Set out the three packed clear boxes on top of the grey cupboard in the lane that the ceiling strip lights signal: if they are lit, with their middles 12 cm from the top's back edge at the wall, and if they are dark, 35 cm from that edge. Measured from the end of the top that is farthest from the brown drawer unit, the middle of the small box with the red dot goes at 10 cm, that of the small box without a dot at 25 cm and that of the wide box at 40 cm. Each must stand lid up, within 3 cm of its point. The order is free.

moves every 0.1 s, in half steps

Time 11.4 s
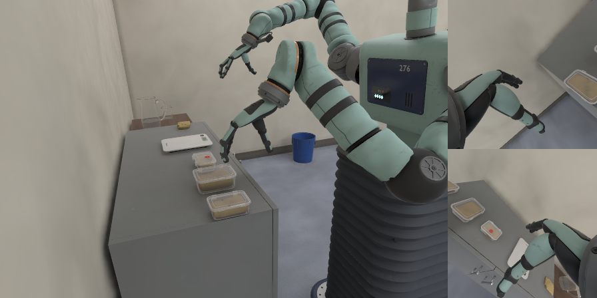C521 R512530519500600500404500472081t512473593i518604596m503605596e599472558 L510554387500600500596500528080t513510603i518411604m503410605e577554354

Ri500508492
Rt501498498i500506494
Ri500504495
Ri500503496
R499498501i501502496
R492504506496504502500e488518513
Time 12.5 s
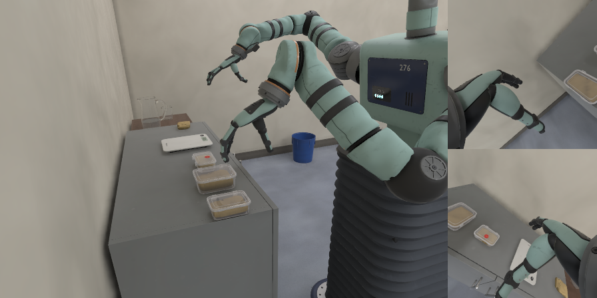C521 R499540521501599485402498480081t513469589i518610589m503611590e587489567 L510554388500600500596500528080t513510603i518411604m503410605e577554354

R428570434497498495500e389572487
R430560414505494497500e385550464
R439546406513492501500e392528447
R451530411519492506500e409510440
R460514424520492510500e427498441
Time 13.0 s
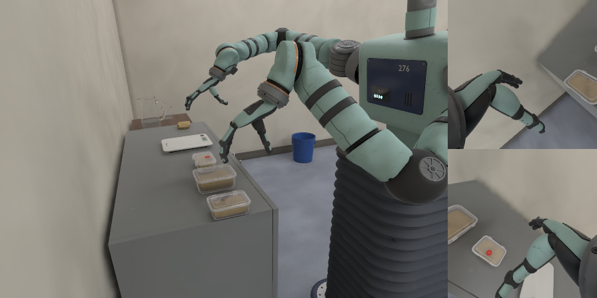C521 R480556499505599491403503475081t513469589i518610590m503611590e558501557 L510554387500600500596500528080t513510603i518411604m503410605e577554354

R471502445518494510500e449488449
R485498468510498506500e471492469
R495494488504500504500e488498487
Re494496492
hold
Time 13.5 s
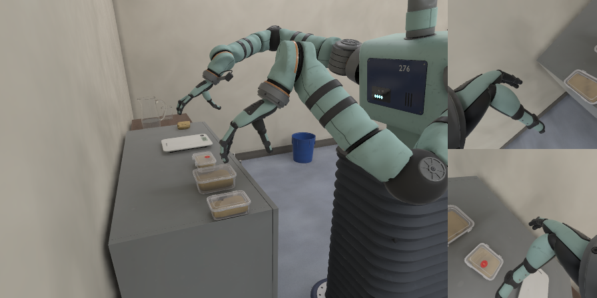C521 R475557492500600500404500473081t513469589i518610590m503611590e550498550 L510554387500600500596500528080t513510603i518411604m503410605e577554354

hold
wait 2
R504496498
R505494497
hold
hold
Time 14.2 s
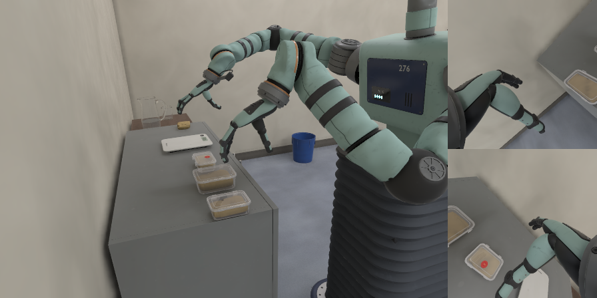C521 R476556492500600500404500473081t513469589i518610590m503611590e551498550 L510554387500600500596500528080t513510603i518411604m503410605e577554354

Rt500501501i500499501m500499501 L518480486496500507500
Rt500506506i500494506m500493506 L534462474490502515500
Rt500511508i500489509m500488509 L545452468478504531500
Rt500511508i500488509m500488509 L550446464468506549500
Rm500489507 L552450466461506556500
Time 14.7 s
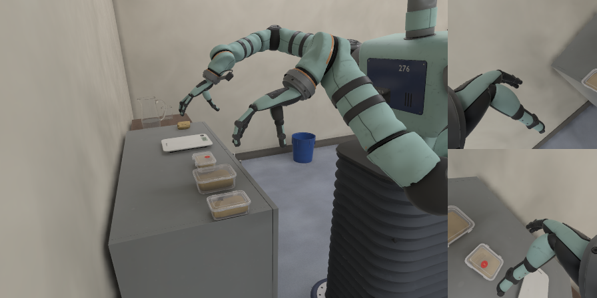C521 R476556492500600500404500473081t513478596i518600598m503601599e551498550 L518544380476596485593527523080t513510603i518411604m503410605e583556345

Rt500504503i500493504m500495503 L548458470458506559500
Rt500504502m500496503 L544460472457506561500e574480419
Rt500503502i500498501m500499500 L542460471455506559500e578462415
Rt500504501i500492503m500494502 L541462469455508559500
Rt500495497i500499500m500499500 L541464469457508561500
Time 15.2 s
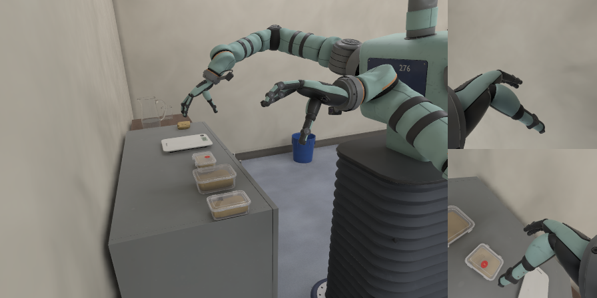C521 R476556492500600500404500473081t513484601i518594602m503594603e550498550 L527533372432560458567575500080t513510603i518411604m503410605e603550325

Rt500501500 L541464469456508562500e586452442
Ri500503499 L539464468456508562500e579448453
Rm500501500 L538464467457508561500e569456468
L536466468456508562500e555462477
L535466467456508562500
